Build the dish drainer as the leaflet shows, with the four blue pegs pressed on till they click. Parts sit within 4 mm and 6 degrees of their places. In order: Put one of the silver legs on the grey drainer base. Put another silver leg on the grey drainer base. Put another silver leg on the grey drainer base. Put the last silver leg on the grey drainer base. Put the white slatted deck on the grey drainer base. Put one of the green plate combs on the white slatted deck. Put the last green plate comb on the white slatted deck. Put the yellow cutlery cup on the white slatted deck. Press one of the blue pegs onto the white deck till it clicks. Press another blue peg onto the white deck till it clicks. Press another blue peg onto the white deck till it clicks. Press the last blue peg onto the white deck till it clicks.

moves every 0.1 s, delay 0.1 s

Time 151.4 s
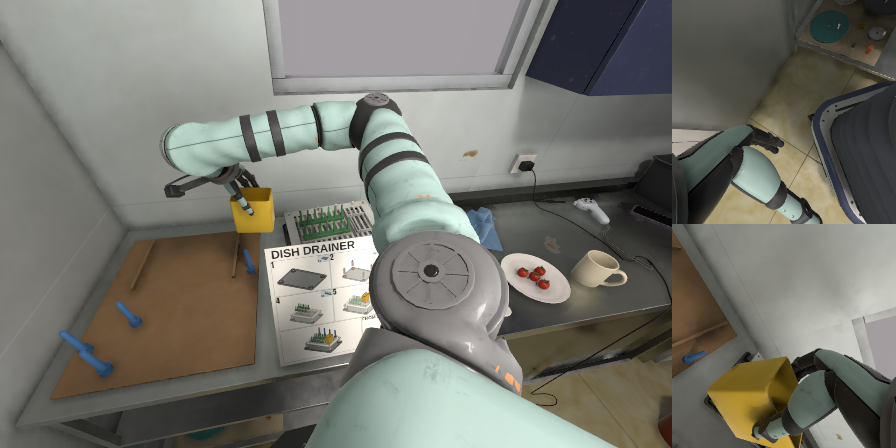C540 R454589374534594505487500599052t514502605i517567605m503568605e516541360 L445740183569572504572432489080t513510603i518411604m503410605e464629165 E441540

hold
hold
B497498500
B489489499
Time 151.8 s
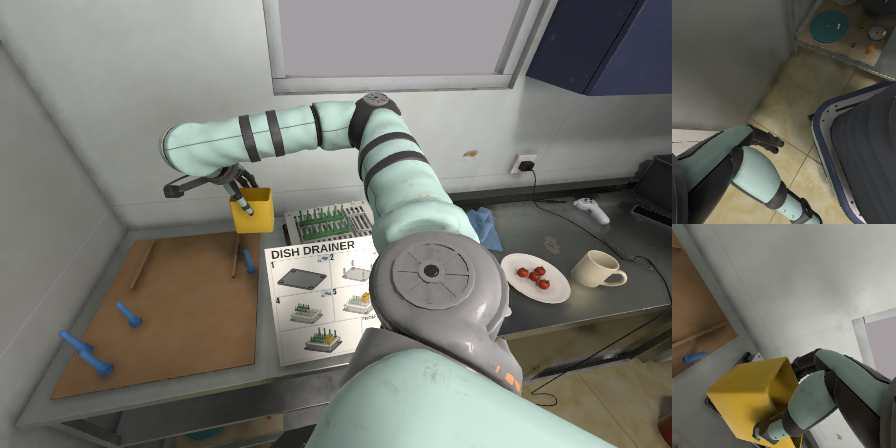C540 R454589374534594505487500599052t513502605i517567605m503568605e516541360 L445740183569572504572432489080t513510603i518411604m503410605e465629165 E441540

B478478499
R509498501 B470471499
B468469498
B473473498
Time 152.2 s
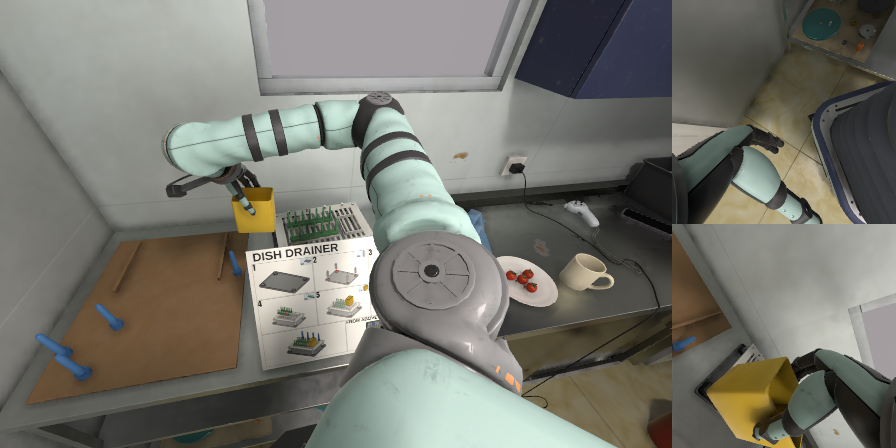C540 R455589374534594505487500599052t513502605i517567605m503568605e517540360 L446740183569573504573432489080t513510603i518411604m503410605e465629164 E441540

B482483499
hold
hold
hold
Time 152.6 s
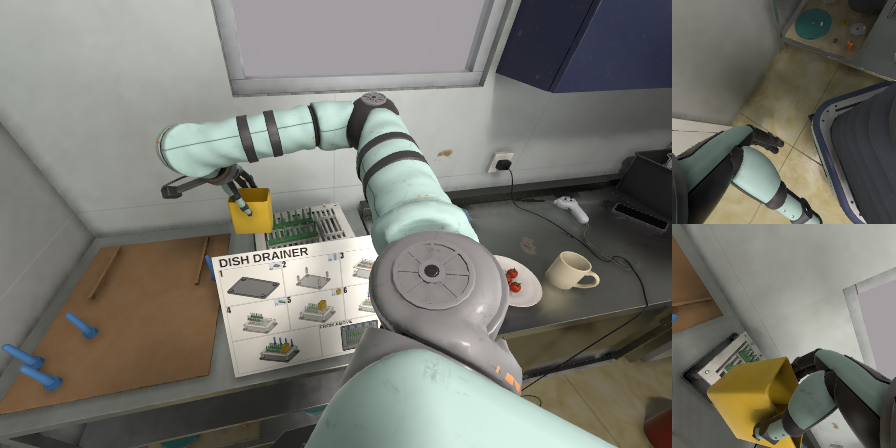C541 R452589373534594505487500599052t513502605i517567605m503568605e513540360 L444740183569573505573432489080t513510603i518411604m503410605e462629164 E441540

hold
hold
hold
hold
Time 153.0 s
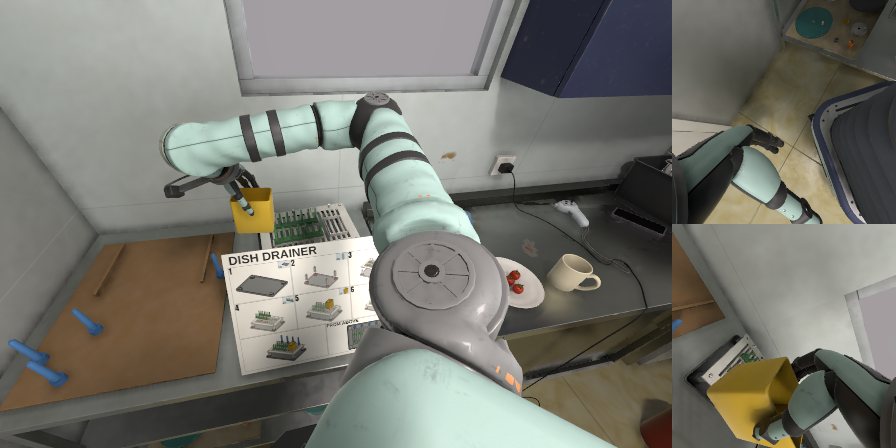C541 R454589373534594505487500599052t513502605i517567605m503568605e516540360 L445740183569573505573432489080t513510603i518411604m503410605e464629164 E441540

hold
hold
hold
E505499
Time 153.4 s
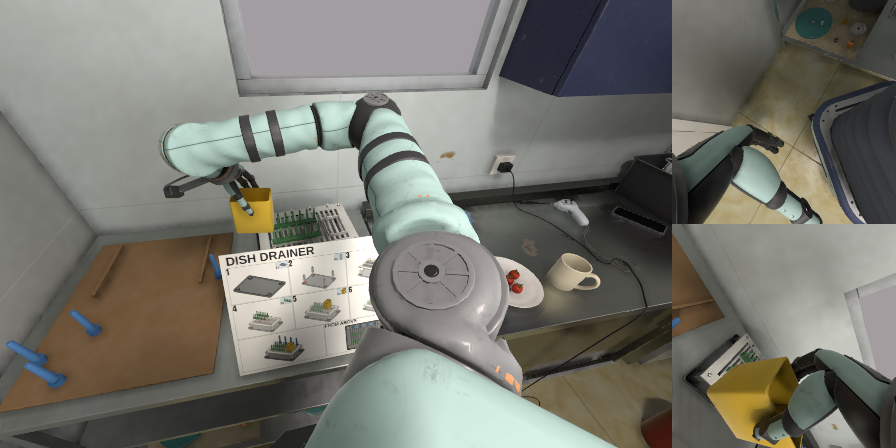C540 R454589374534594505487500599052t513502605i517567605m503568605e516540360 L445740183569572504572432489080t513510603i518411604m503410605e465629165 E441540

E526498
E557496
E584494
E593493
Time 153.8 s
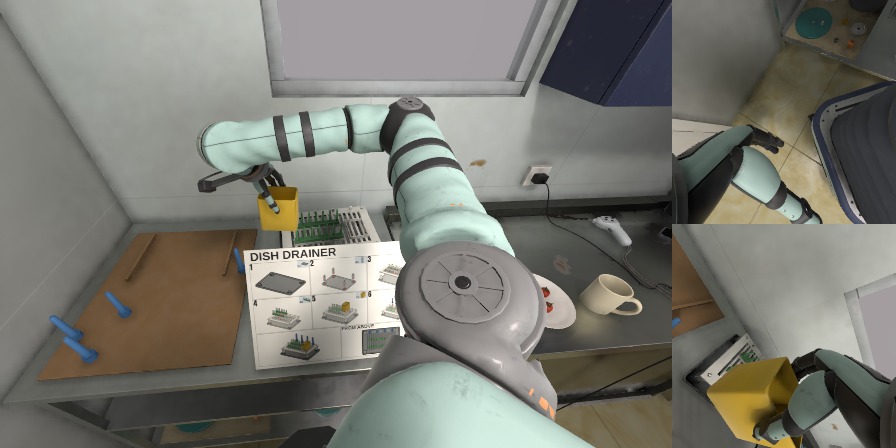C540 R482589379534594498507500600052t513502605i517567605m503568605e540541354 L436741194568573491569432476080t513510603i518411604m503410605e452629172 E452539

E580494
E550496
Rt499508500m501498499
hold
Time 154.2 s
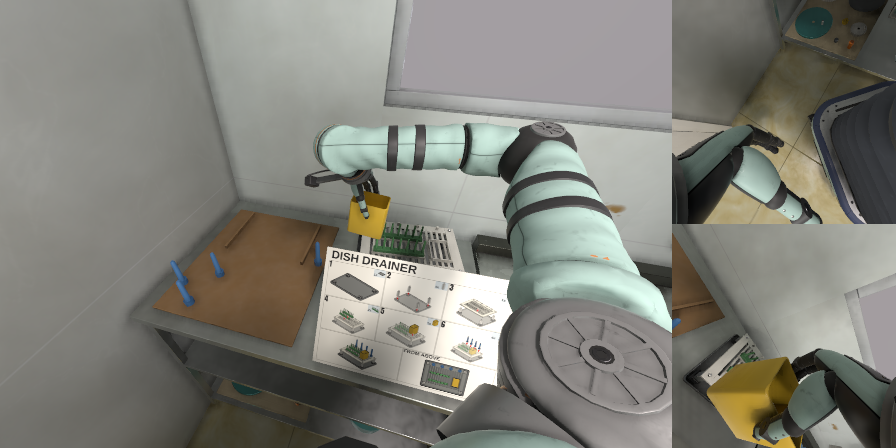C539 R523590378532594489533500594052t513502605i517567605m503568605e572541338 L429741212563572473560432458080t513510603i518411604m503410605e438629187 E468538

hold
hold
hold
hold
R500487500
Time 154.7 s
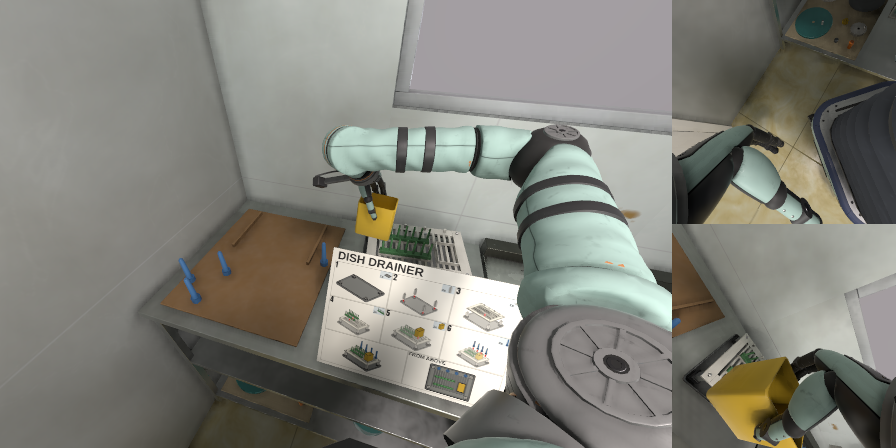C539 R524590378532594488534500594052t512502605i517567605m504568605e573541337 L429741213563572472559432457080t513510603i518411604m503410605e437629187 E469538

R501475503500498500500
R503468512500495500500
R506467523500493500500
R508475535501489500500t501508501m500498500
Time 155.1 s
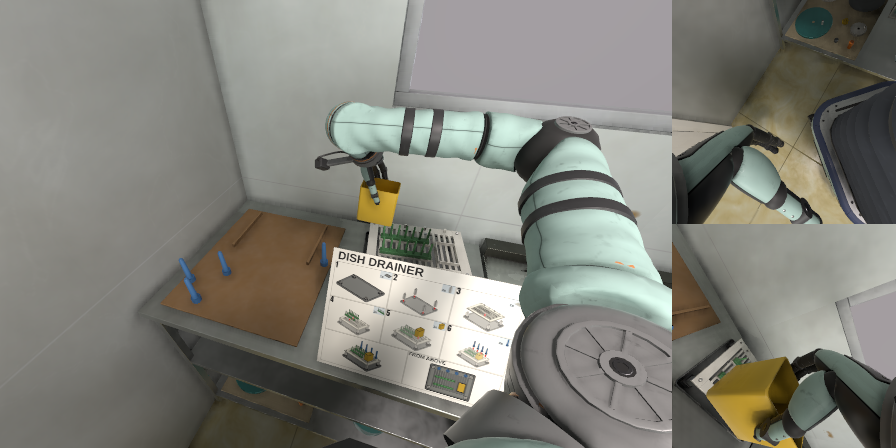C539 R525579382533594490530500596052t512502605i517567605m504568605e574538337 L429741213563572472559432457080t513510603i518411604m503410605e437629187 E469538

R510487543501485500500
R511495545501483500500
R510498544501482500500
R511498544502481500500
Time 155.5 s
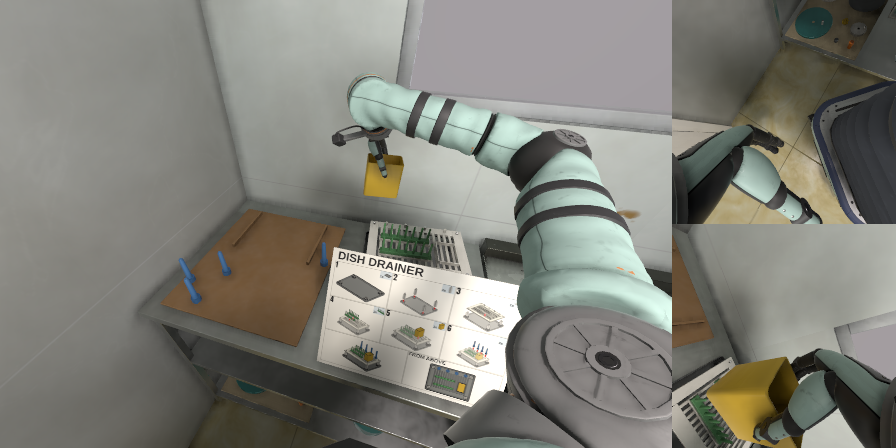C539 R530575404534594498504501600052t512502605i518567605m504568605e573544337 L429741213563572472559432457080t513510603i518411604m503410605e437629187 E469538

R513498542502481500500
R518498539502482500500
R525499535502482500500
R533499526502481500500
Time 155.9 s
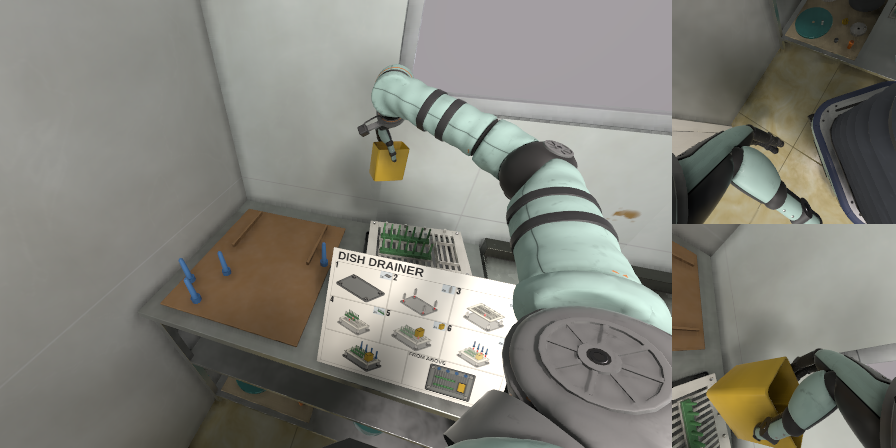C539 R538574422533594508477500597052t512502605i518567605m504568605e573547338 L429741213563572472559432457080t513510603i518411604m503410605e438629187 E469538

R541499514502481500500t502508501
R545498499502482500500
R545498486501482500500
R542498478501482500500
